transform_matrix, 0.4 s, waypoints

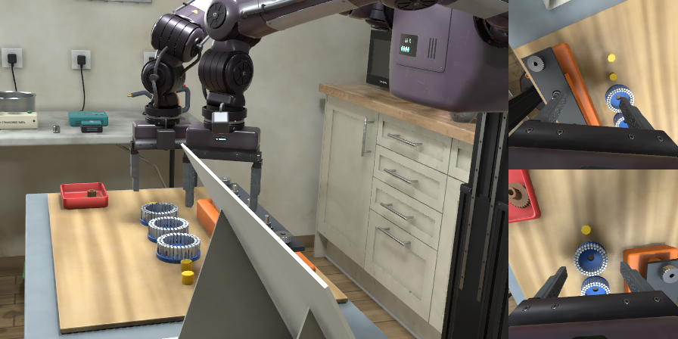R 580 -158 87, -1 0 -100, -100 5 1, 92. L 536 90 125, 0 0 -100, 90 -43 0, 92. Base. Camera 828 1040 435, -33 -91 -25, -94 33 5
right matrix: -0.054 -0.999 -0.006 0.580 -0.999 0.054 0.001 -0.158 0.000 0.006 -1.000 0.087; gripper: 0.092
left matrix: 0.432 0.902 -0.004 0.536 0.902 -0.432 0.000 0.090 -0.002 -0.004 -1.000 0.125; gripper: 0.092
base: 0.000 0.000 0.000

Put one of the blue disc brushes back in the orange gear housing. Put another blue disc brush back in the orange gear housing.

right matrix: -0.010 -1.000 0.000 0.586 -1.000 0.010 0.006 -0.158 -0.006 0.000 -1.000 0.062
left matrix: 0.156 0.988 0.006 0.582 0.988 -0.156 -0.004 0.030 -0.003 0.007 -1.000 0.087
